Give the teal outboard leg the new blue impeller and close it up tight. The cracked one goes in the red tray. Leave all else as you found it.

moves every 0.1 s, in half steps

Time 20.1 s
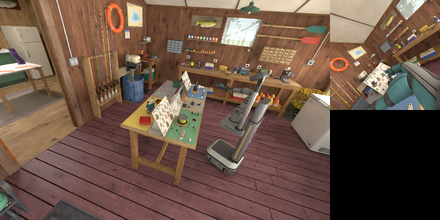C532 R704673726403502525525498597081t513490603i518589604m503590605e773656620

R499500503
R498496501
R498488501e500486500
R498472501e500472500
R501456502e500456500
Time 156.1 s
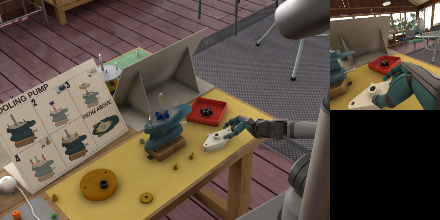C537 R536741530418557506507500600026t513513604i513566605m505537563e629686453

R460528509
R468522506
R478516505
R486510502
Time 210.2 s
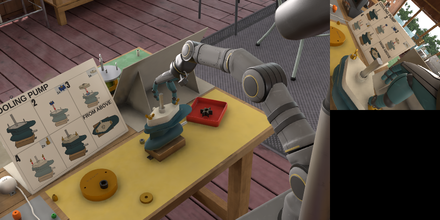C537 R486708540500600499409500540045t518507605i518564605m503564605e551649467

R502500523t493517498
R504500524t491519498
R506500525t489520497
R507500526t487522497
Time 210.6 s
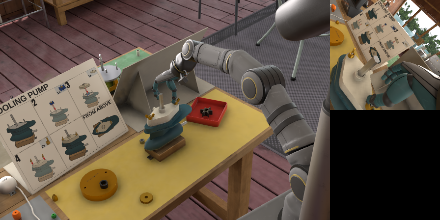C537 R486708541500600499409500541045t523506605i518564605m503564605e551651468

R500502504500500500500t486523496
Rt485524496
Rt483525495
Rt482525494
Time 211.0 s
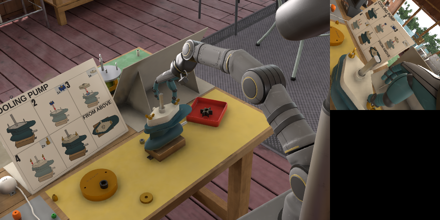C537 R487709541500600498409501541043t521509605i518564605m503564605e551650468

Rt482526494
Rt481526493
Rt481527492
R498500513t482528492
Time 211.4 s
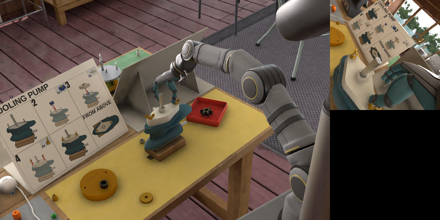C537 R486709540500600498409501541042t518510605i518564605m503564605e551650467

R500500509
R499498502t482529491
R499494497t483529491
R501484494t484529491
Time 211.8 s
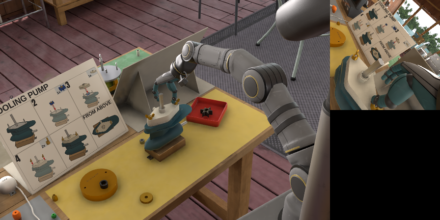C537 R487709539500600498409501542040t513512604i518564605m503564605e551648466

R499474493t486527491i499501500m500502500
R500460496501498503500t487524492i499503500m500503500
R504450500499500502500t490520493i500499500m500499500
R513444500493504505500t491508496i500504500m500504500
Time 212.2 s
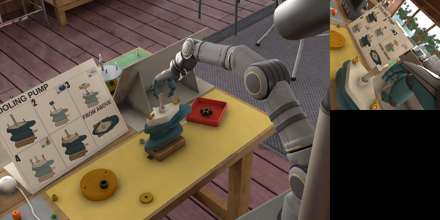C537 R486704537499600498409500542020t500533598i517566605m503566605e552644464

R521446488487510509500t508489505i500498500m500499500
R535446479482516514500t510476507i500503500m500503500
R547450472476520517500t512483505i500499500m500501500
R558456464472524520500t508485502i500503500m500503500
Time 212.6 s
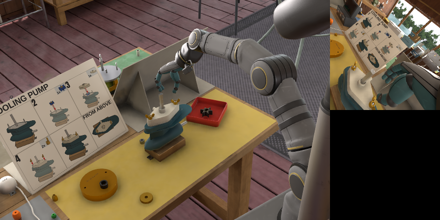C537 R490696535493599491412499548037t508518604i518567605m503567605e556639462

R568464457469526523500t505496501i500499500m500501500
R574474454466528524500t502493500i500504500m500503500
R577482451466528524500t501498500i500500501m500501500
R578488449466528524500t500493500i500506500m500504500
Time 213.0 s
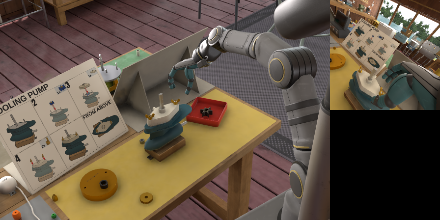C537 R501691527479595476420497560046t513511604i518569605m503570605e565631456

R577494448466528524500t500489500i500510500m500509500
R573498451469526523500t500488500i500511500m500511500
R566500457472522520500i500508500
R553500466479518516500
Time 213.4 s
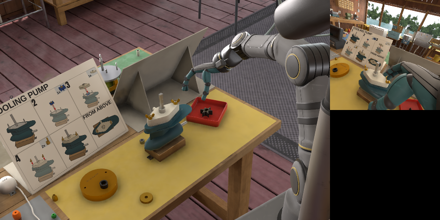C537 R511690519463586465430499572068t513500604i518580606m503579605e572626448

R539500475483512512500
R523500485
hold
R505500498497502501500
